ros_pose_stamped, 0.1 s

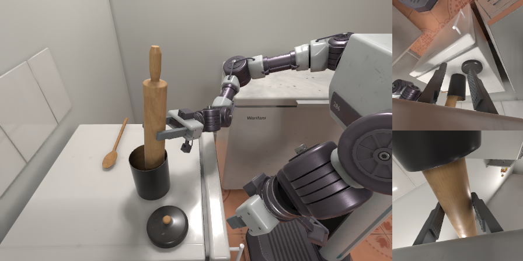R 687 65 218, 73 61 30, -64 77 0, 55. L 483 266 152, 25 -32 -91, 78 62 0, 46. Camera 586 499 563, -3 -78 -63, -100 3 1
right_pose: {position: {x: 0.6869, y: 0.0654, z: 0.2179}, orientation: {x: -0.202, y: 0.554, z: 0.275, w: 0.759}}
right_gripper: {position: 0.0550}
left_pose: {position: {x: 0.4832, y: 0.2663, z: 0.1518}, orientation: {x: 0.426, y: 0.880, z: -0.093, w: 0.187}}
left_gripper: {position: 0.0460}

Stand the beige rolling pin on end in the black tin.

right_pose: {position: {x: 0.6863, y: 0.0654, z: 0.2179}, orientation: {x: -0.202, y: 0.555, z: 0.275, w: 0.759}}
right_gripper: {position: 0.0661}
left_pose: {position: {x: 0.4829, y: 0.2662, z: 0.1520}, orientation: {x: 0.426, y: 0.880, z: -0.093, w: 0.186}}
